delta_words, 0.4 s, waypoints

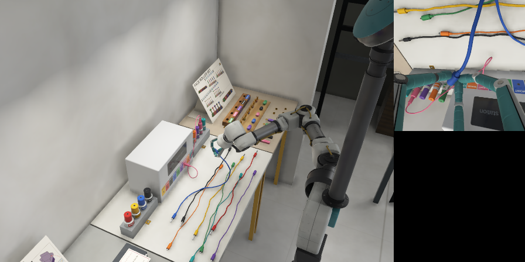R 96 1293 1469, -27 85 45, -89 -4 -46, 6, tips 0 -21 198, 3 1 199, -4 1 199. Base. Camera 2341, 0 62 79, 100 0 0

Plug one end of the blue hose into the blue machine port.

R left 58 down 27 near 104 ccw 16 tipright 1 open 19t500517495i474485486m527486486 B500500500
